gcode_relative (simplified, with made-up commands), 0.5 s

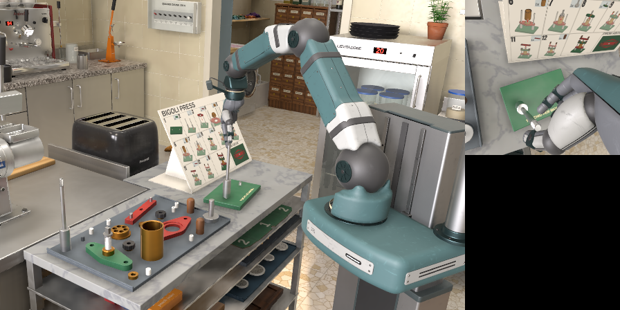R 88 -545 209, 22 56 -80, -29 -75 -60, 18, tips 15 24 124, 15 70 126, 7 43 75. Base. Camera 809 715 670, -48 -82 -33, -87 49 6

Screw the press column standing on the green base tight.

G91 G1 X3.2 Y1.1 Z-0.1 A0.3 B-0.2 C57.4 S18.1
